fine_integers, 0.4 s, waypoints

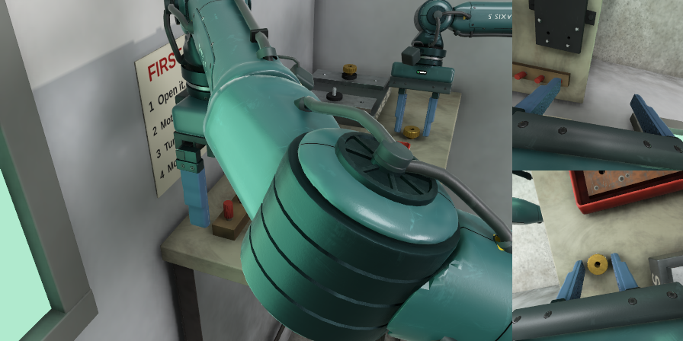R 372 -402 870, -1 35 -94, 100 1 0, 42. L 521 82 1000, 0 0 -100, 0 100 0, 110. Base. Camera 284 493 1317, 37 -76 -53, -91 -41 -3
37204,-40207,87015,-20083,-20370,-3676,4224,52092,8180,99989,-11,31414,-2,11000,0,0,0

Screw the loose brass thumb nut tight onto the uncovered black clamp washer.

37256,-39853,86612,-22046,-22338,-62,4224,52094,8191,99989,-9,31414,-9,11000,-19,-8,0
